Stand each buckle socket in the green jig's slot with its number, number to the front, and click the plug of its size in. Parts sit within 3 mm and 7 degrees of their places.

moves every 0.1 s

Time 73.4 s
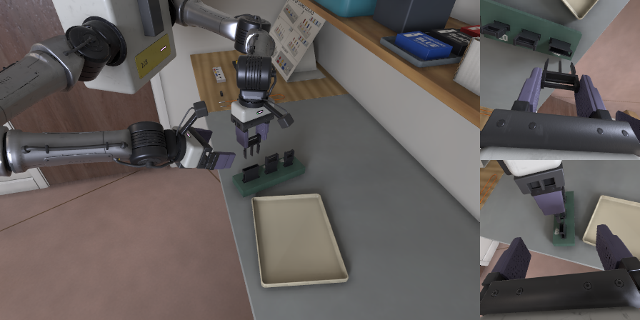C540 R485610393573547550556500417094e376567346 L504616408499600499415498447049e506578490

L499515498501510498500e497502496
L499518499
L500515500
L500510500
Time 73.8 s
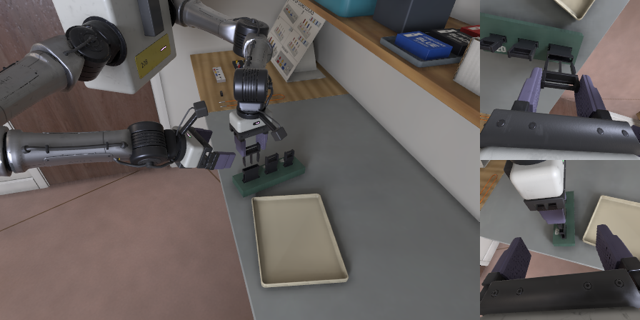C540 R485610393573547550556500417094e376567346 L504623407500600500411500454049e505580489

L500505500
hold
hold
L500501501
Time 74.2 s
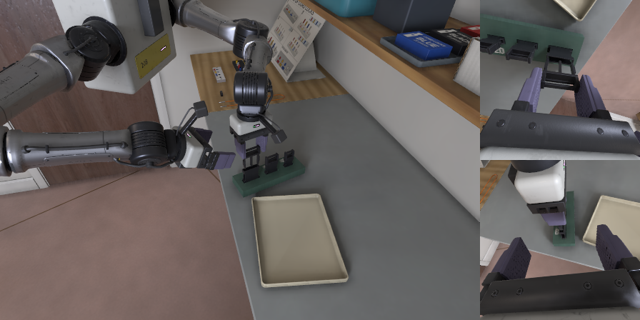C540 R485610393573547550556500417094e376567346 L504625408500600499411500454049e505581489

L500502501
L500502500
L499502500
L499503500
